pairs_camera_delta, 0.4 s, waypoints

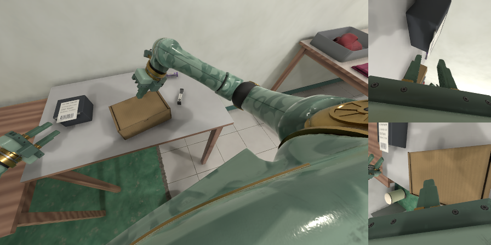R -179 -111 535, -61 49 63, 59 -25 77, 0. L -515 26 513, 35 -63 69, -2 -75 -66, 34. Base. Camera 537, 0 -54 -84

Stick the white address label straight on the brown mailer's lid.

R: position x=+0 y=+0 z=+0 | L: position x=+14 y=-41 z=+38 rotation rx=+3.4 ry=-0.6 rz=-2.6 | base forward=+0 left=+0 turn_left=+0.0
